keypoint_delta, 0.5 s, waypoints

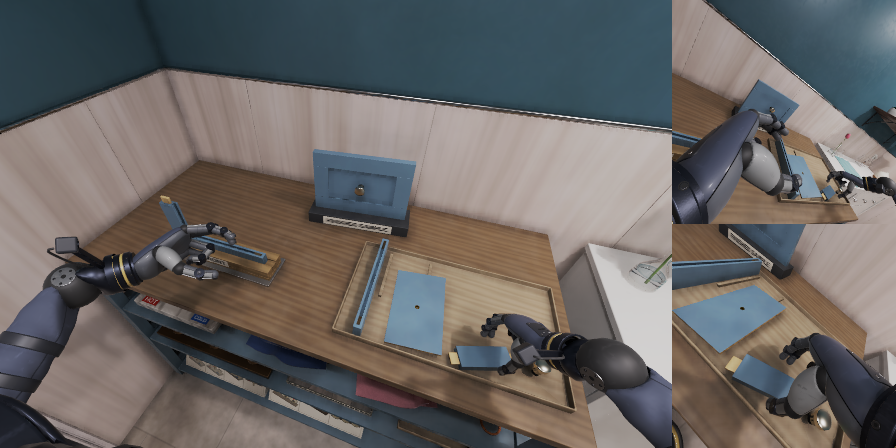R 333 613 270, -17 98 0, 2 0 100, 62, tips 15 9 125, 24 85 125, 7 85 126, -10 40 66, -22 39 59. L -210 406 352, 97 20 -14, -16 12 -98, 62, tips 15 -8 124, 24 -85 126, 7 -85 125, -10 -40 66, -22 -39 60. Base. Head 16 43. Camera 666, 0 68 73, 100 0 0

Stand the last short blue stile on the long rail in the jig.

R499533500t500500500i500500500m500500500r500500500l500500500 L500501501500498502499499494t500501500i500500500m500500500r500500500l501500499 B500500500
